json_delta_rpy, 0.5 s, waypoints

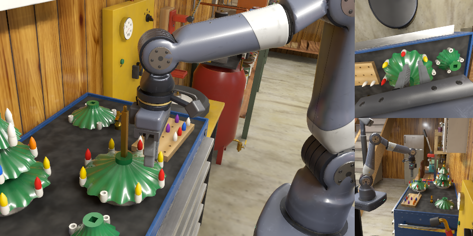R 391 260 130, 0 0 -100, -33 94 0, 21. Base. Camera 89 762 529, 40 -79 -46, -87 -49 9

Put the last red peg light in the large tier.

{"arm": {"position": {"x": 22.7, "y": -179.0, "z": -14.9}, "rotation": {"roll": -0.1, "pitch": 0.2, "yaw": 12.9}, "grip": 0.22}, "base": {"forward": -0.1, "left": -0.3, "turn_left": 0.0}}
